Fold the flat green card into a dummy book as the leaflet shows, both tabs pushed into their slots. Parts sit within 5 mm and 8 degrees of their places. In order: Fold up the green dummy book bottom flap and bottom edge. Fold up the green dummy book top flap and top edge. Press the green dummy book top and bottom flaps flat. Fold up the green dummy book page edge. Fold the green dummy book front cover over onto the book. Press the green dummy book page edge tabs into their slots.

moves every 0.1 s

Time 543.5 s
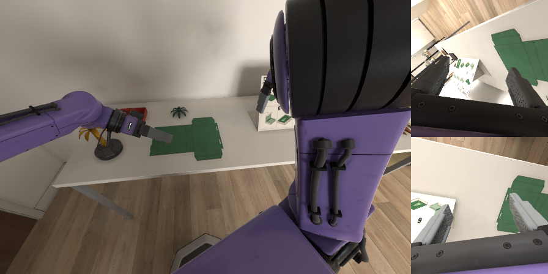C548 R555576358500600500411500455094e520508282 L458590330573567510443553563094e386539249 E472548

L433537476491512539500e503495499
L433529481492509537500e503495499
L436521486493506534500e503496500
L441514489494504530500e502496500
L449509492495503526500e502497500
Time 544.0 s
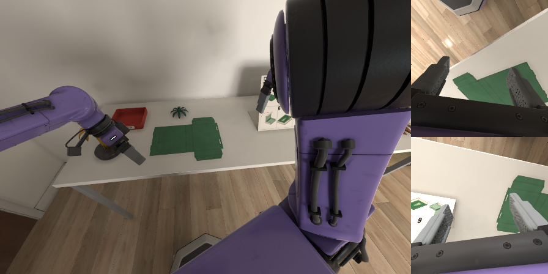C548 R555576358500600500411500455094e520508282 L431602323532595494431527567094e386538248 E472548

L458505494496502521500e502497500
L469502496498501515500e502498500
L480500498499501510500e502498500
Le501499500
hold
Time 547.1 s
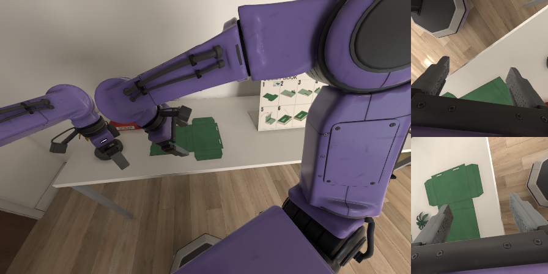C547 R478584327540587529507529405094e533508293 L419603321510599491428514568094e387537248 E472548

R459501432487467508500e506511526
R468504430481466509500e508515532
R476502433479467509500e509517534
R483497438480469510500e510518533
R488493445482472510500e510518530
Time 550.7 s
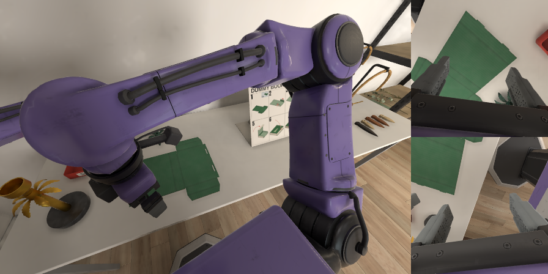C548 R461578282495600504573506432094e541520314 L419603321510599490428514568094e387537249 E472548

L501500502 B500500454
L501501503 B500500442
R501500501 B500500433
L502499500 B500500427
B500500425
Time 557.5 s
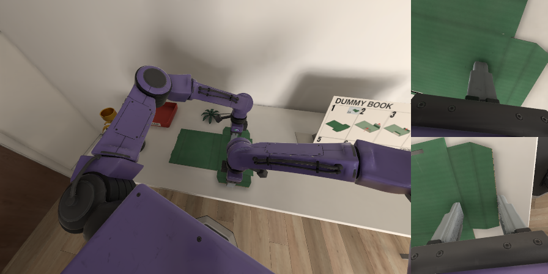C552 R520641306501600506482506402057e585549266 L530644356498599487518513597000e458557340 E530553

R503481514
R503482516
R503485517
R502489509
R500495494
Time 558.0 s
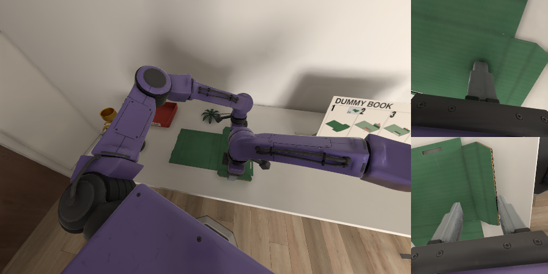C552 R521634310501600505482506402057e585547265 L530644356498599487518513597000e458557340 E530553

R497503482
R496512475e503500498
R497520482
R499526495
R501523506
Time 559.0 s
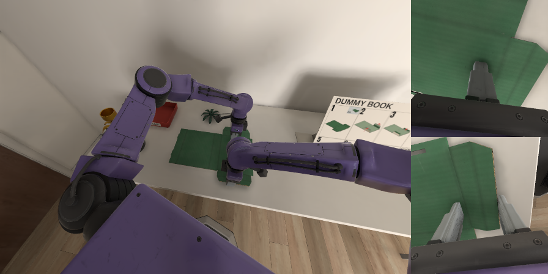C552 R521640307501600506482506402057e585549267 L530645356498599487518513597000e458557340 E530553

R503485514499500501500
R503487516498500501500
R503490515497500501500e501504501
R502495512497500501500
R502498507497500500460
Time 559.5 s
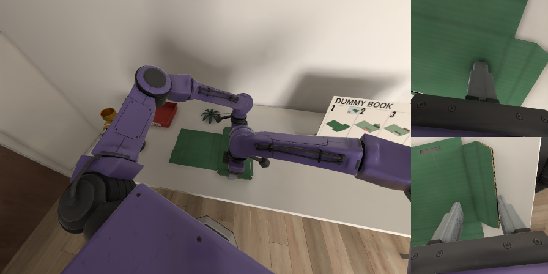C552 R521635311500600501482501402057e585549266 L530645356498599487518513598000e458557340 E530553

R501500504499500500460
R502502504501500500460
R501504502501500500483
hold
hold
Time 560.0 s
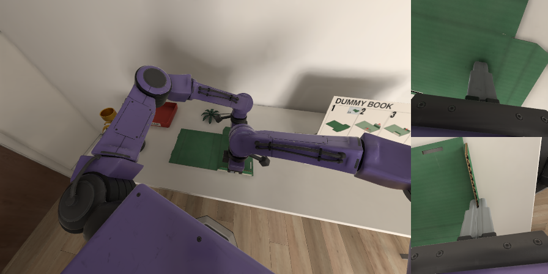C552 R521635311500600501481501402002e585549266 L530644356498599487518513597000e458557340 E530553

hold
hold
R499505496
R498507491
R498511487
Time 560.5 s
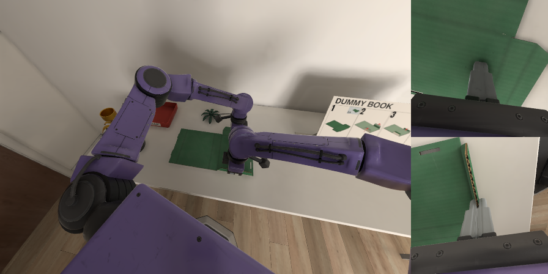C552 R521636310500600502481502402002e585548266 L530645356498599487518513597000e458557340 E530553

R497515486
R498517488
R498517491
R499514494
R499511497499500501540
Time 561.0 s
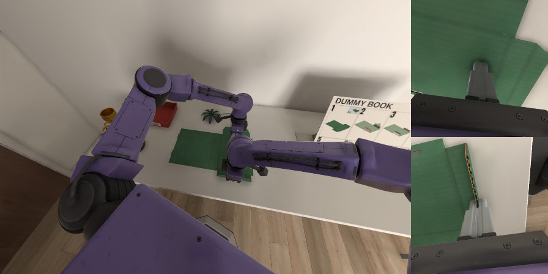C552 R520641306500600501481501402002e585549266 L530644356498599487518513597000e458557340 E530553

R500507499499500500540
R500505499499500500540
R500503500499500500540
R500503500499500500540
R500503500499500500540
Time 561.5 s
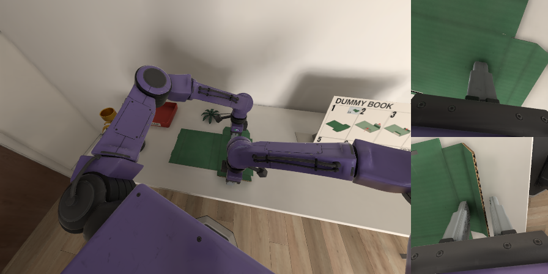C552 R520642305500600501481501402042e585550267 L530644355498599487518513597000e458557340 E530553

hold
hold
R501499502
R502496509502500500500e501502500
R503493516504500500500e502501499
R504490522507500499500e501498499
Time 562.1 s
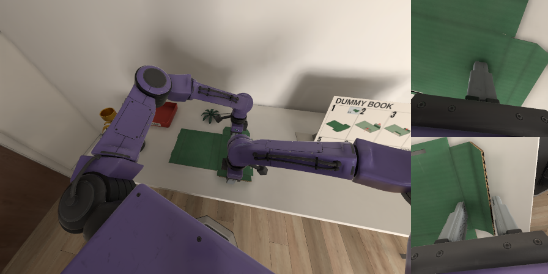C552 R521641307501600502481502402043e585550267 L530644355498599487518513597000e458557340 E530553

R504488524509500499500
R505490525510500498500
R505493525510500498500
R505496526510500498500
R505499526509500498500
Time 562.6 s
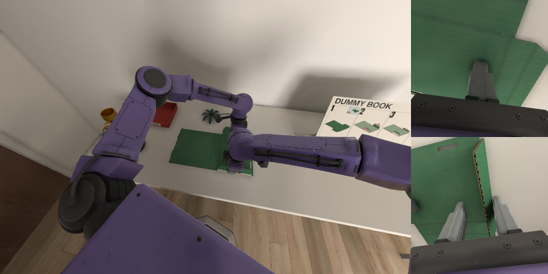C552 R523637318503599516482517403044e584548266 L530645356498599487518513598000e458557341 E530553

R504503524508500499500
R504506521507500499500e499506503
R503510518
R503513515
R502517512502500500500
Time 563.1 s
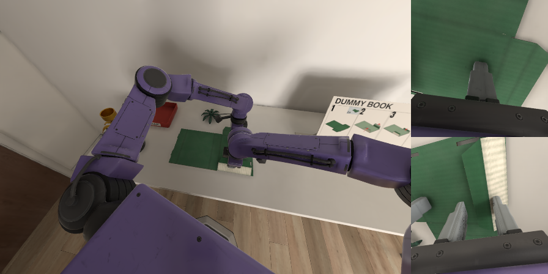C552 R524639325504597523482523404044e583550268 L530645356498599487518513597000e458557340 E530553

R502518508
R501515505
hold
hold
hold
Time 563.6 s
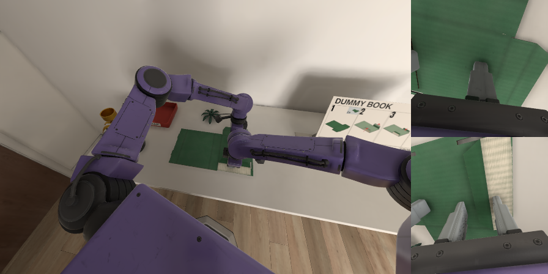C552 R524642326504597524482524405043e583552269 L530645356498599487518513598000e458557340 E530553

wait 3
R500504501
R500497498500500500500
R499489495498500500500
R498482489496500501500e505491494
R497478485493500501500e506491493
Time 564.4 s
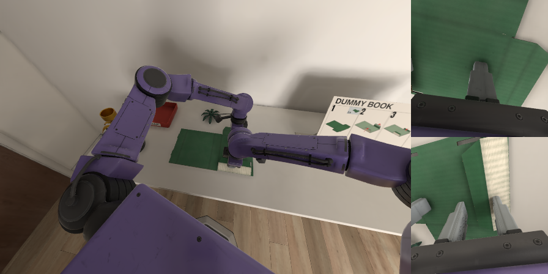C552 R524639324504597522482522404044e583550268 L530645355498599487518513597000e458557340 E530553

R497476483492500502500
R498473485492500502500 L499506498
R498472489492500502500 L499497498
R498473496493500501476 L499488500499500501510
R493480510497500500500 L498482510501500500507e495495500
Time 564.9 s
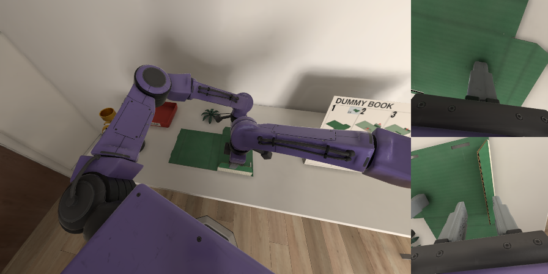C553 R523628319502599511481512402035e584545264 L530643355497599486518514597000e457556340 E530553

R486491521502500499465 L497480524503500500540
R485514521506500499500e483511514 L494487539504500499533
R488536515508500499500e487517514 L493496548504500499531
R494547508508500499500e493521512 L494507543504501499500
R497545503508499499500e494518510 L496513531504501500500
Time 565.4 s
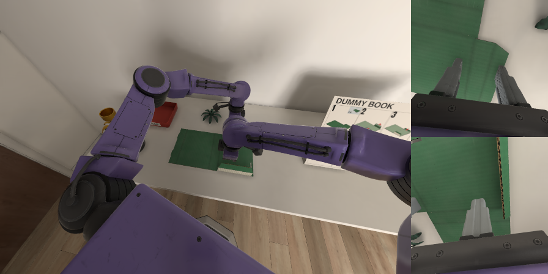C553 R518634326503598518481518403000e579548269 L528639369499600491518509598055e457557340 E530553

R499530500 L498512517
R500516499 L499507507502500500500
hold
hold
hold
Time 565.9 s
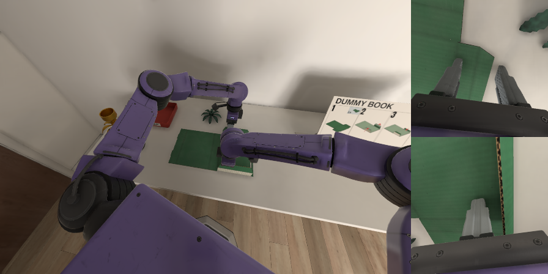C553 R518642326504597522482523404000e578552270 L527642374499600493519507598055e458560340 E530553

hold
R499505500500501500500 L500503500
R499509499 L500507500
R500512499500501499500 L500509499500500499500
R500512500 L500509498
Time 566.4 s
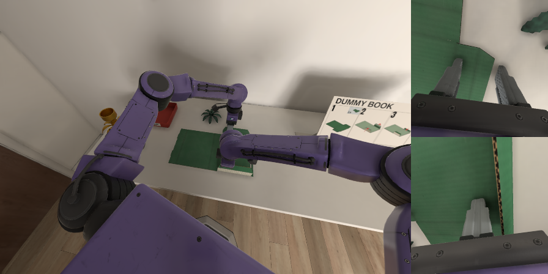C552 R518644326504597522481523404000e577552271 L527644374499600493519507598055e458561340 E530553

R500509500 L499506495
L499503493
L498503492
L499502492
L499501493
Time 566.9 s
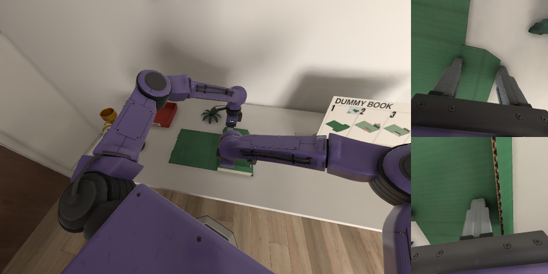C552 R518645326505597523481523405000e577552272 L527645372500600494519505598057e457560341 E530553

L499499495
L499494495
L499489494
L499485493
L499483491
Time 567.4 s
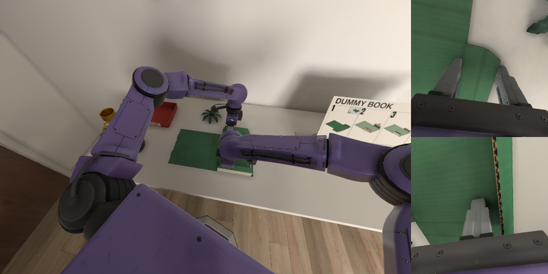C552 R518644326505597522482523404000e577552272 L527641371500600495519505598057e456557340 E530553

L498482488
L498483486
L498486484e492492499
L498489486498500501500
L500494499
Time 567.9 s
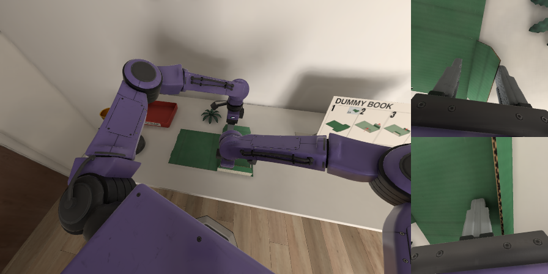C552 R518644326505597522481523404000e577552272 L526634367500600496519504598056e453553340 E530553

L503500514
L505509524
L505517525
L502525513
L500527501
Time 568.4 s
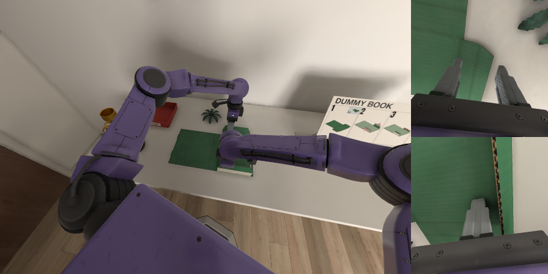C552 R518644326505597522481523404000e577552272 L527639374499600493519507598055e457557340 E530553

L499520493
L498510490
L498498491e492497501
L498491492
L498488490500500500500
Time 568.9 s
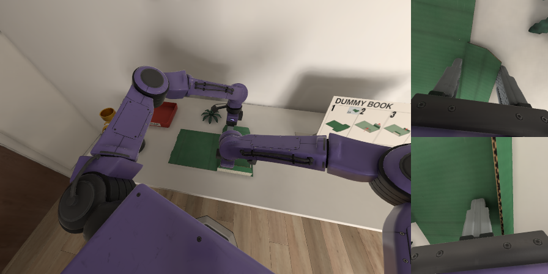C552 R518644326505597522481523404000e577552272 L527640370499600495519506598056e456557341 E530553

L498487487501500500500
L497488486502500500500
L497491486502500499500
L498495489502500499500
L499498493502500500460
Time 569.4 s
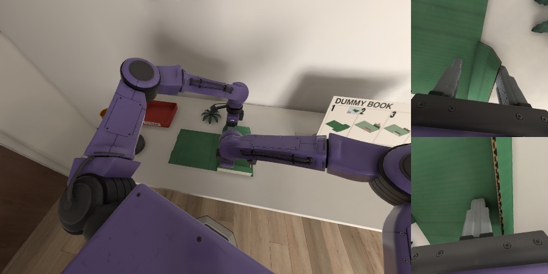C552 R518644326505597522481523404000e577552272 L526635366501600500518500598056e451552340 E530553

L499501497501500500460
L500502500500500500460
L500503501499500500473
hold
hold
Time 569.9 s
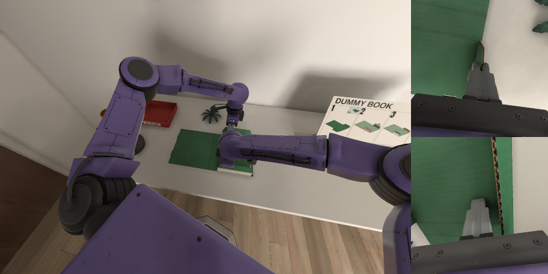C552 R518644326505597522481523404000e577552272 L526635366501600500519500598002e451551340 E530553

hold
hold
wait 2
L501503503
hold
hold
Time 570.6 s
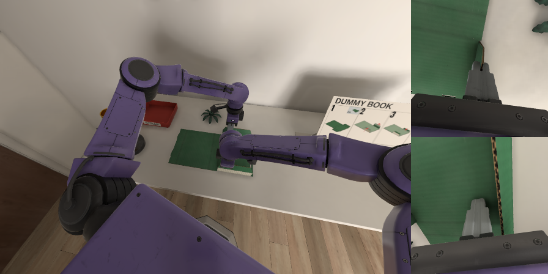C552 R518644326505597522481523404000e577552272 L526635366501600500519500598002e452551340 E530553

hold
L501505507
L501508512
L502511516
L502515517
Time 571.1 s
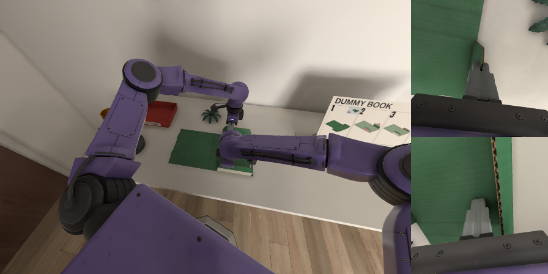C552 R518644326505597523481523405000e577553272 L526636369501600499519501598002e453553340 E530553

L502517515
L501518512
L501515508
L500512505501500500540
L500508504501500500540
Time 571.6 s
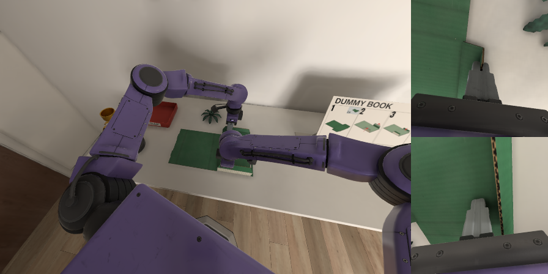C552 R518644326505597523481523405000e577553272 L527641372501600500519500598002e455556341 E530553

L500506503501500500540
L501502502500500500512
L500500500
L499497493498500501500
L497494486496500501500e493497500
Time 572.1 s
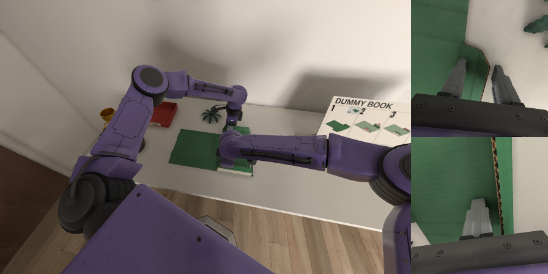C552 R518644326505597522481523404000e577552272 L527642372500600500519500598043e455556341 E530553

L496491479493500501500
L496489477490500501500
L496491476489500502500
L496494477489500502500
L496497477490500502500
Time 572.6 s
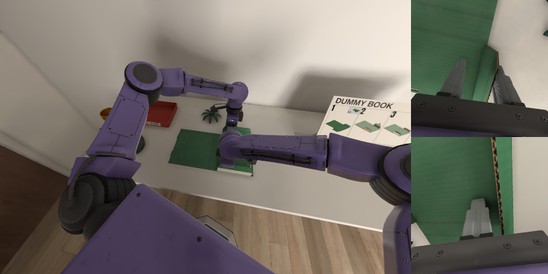C552 R518644326505597522481523404000e577552272 L525637363499599489518512598044e453554340 E530553

L496500476490500502500
L497503479491500502500
L497507481492500502500
L498512484494500501500
L498515486
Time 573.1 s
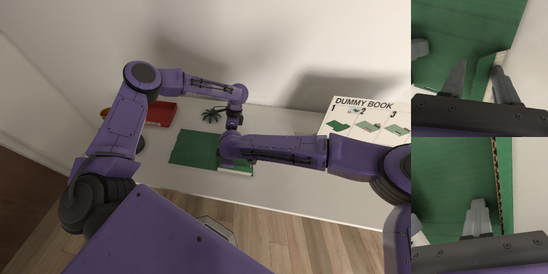C552 R518644326505597522481523404000e577552272 L524637355496597478518522596044e452554341 E530553

L499519490e498510503
L499520493
L500516497
hold
hold
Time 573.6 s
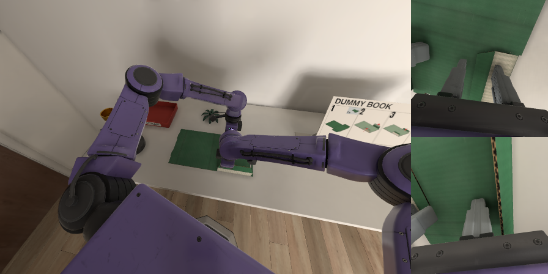C552 R518645326505597523481523405000e577553272 L523642352496597477518523596043e452557342 E530553

hold
hold
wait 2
L500505501
L501498504500500500500
L501490507501500500500
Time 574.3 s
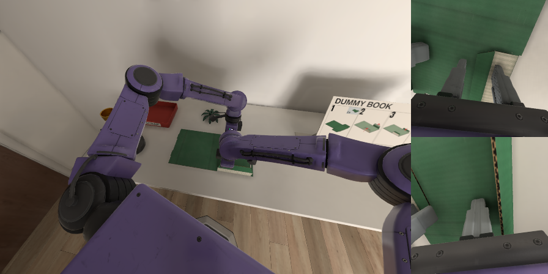C552 R518645326505597523481523405000e577553272 L523642352496597477518523596043e452557341 E530553

L502483513503500499500
L503479517506500499500
L503476518507500498500
R501506501 L503473517508500499500
R501498501 L502472512508500499500e494486496
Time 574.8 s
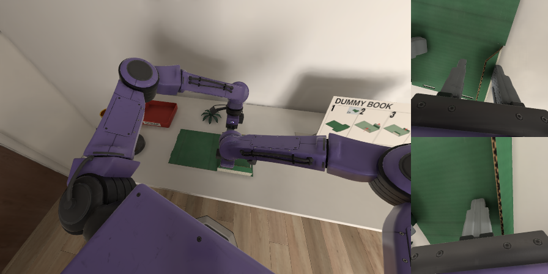C552 R518645326505597522481523404000e577553272 L524633357498599485518515597043e450551340 E530553

R501486501 L502474508507500499496e492486495
R501467500496500501500 L503483507506500499500
R500451496492500502510e507482490 L506491509505500499496
R502451482489500502508e512481487 L509499513505500499500
R505461469488500502526e516483485 L511502517505500499496
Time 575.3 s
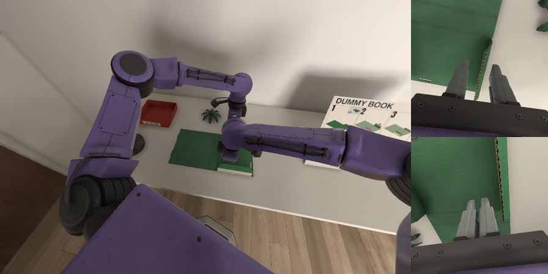C552 R518631324503599516481516403006e579547268 L526626361499600494519506598035e450547338 E530553

R508479460487500502500 L511503517505500499500
R509494458487500502500 L509503514505500499500
R506502469 L506502509
R503503482494500501500
L501500502
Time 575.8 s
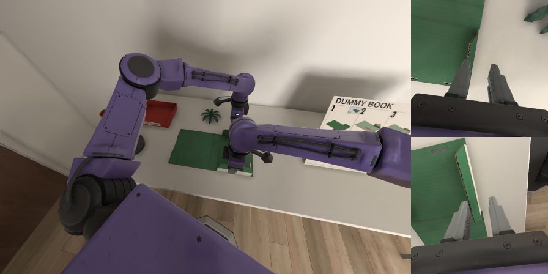C552 R520627310500600501481502402032e584543264 L529627366500600500519500598031e453548338 E530553

hold
hold
hold
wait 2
L500499499
L500499498
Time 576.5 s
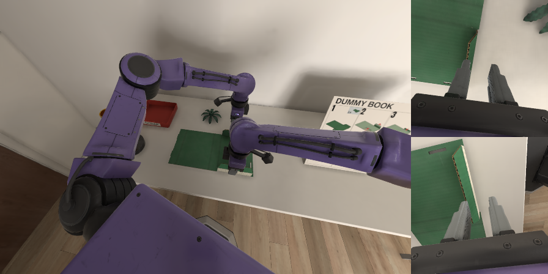C553 R521627310500600500481500402032e585544263 L529627366501600500519500598031e453548338 E530553

hold
hold
hold
R501506500500499500500 L499506501
R502510500 L499511501500500501500
R502513499 L499513502
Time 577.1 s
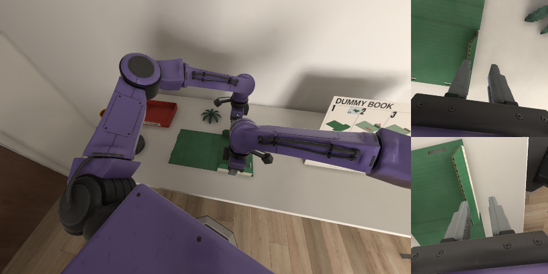C552 R521628310500600500481500402032e585544264 L529627366501600500518500598031e454549338 E530553

R501511499 L500512502
R500509498 L500510502
R499508497 L501509502
R499510498 L500511501
R500513500e500509504 L500513499
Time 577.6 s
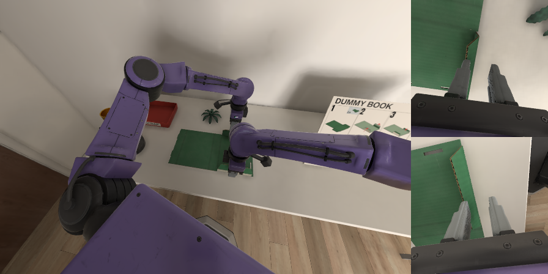C552 R521632310500600501481501402032e585546265 L529632367500600500519500598032e455551339 E530553

R501515504e500512505 L499516496
R501518506 L499518494
R501521508 L499522493
R501523508 L499524493e499510503
R501522507 L499523494
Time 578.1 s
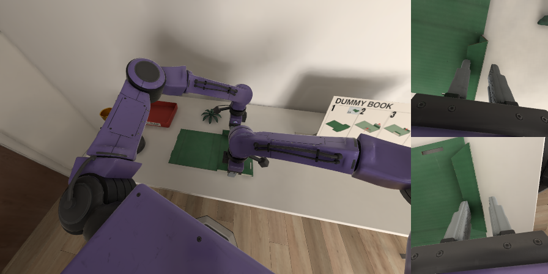C552 R522637312500600501481501402032e584550267 L529636365500600500519500598032e455552340 E530553

R501519506 L499520494
R501515504 L499515496
R500510502 L500511498
hold
R500504499499500500467 L500503501500500500468
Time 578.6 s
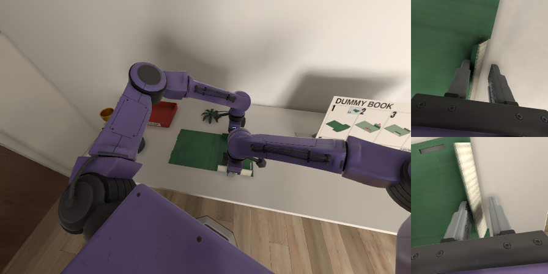C552 R522643314500600501481501402033e583553268 L528643362500600500519500598032e455555340 E530553

hold
hold
hold
R500503500500500500500 L500502501
hold
hold
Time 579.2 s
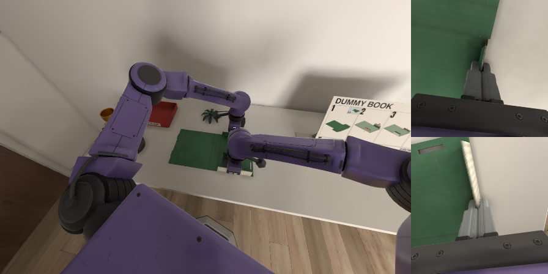C552 R522643314500600501481501402005e583553269 L528643363500600499519501598005e455555340 E530553

hold
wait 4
R500503500500500500529 L500502501501500500529
hold
hold
L500501500500500500500
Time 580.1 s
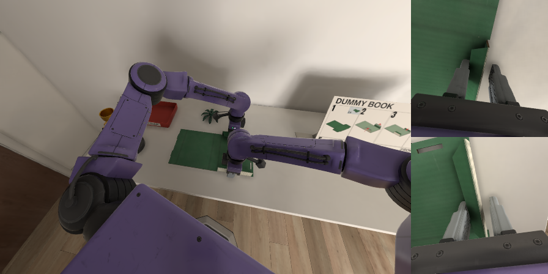C553 R522643313500600501481501402034e583553268 L528643362500600500519500598034e455555340 E530553

R500499501500500500512 L500499498499500500512
R501498504501500500500 L499498496
R502496509502500500500 L499496492497500500500
R502494513504500499500 L498494488496500501500
R502490513505500499500e500498499 L498491486495500501500
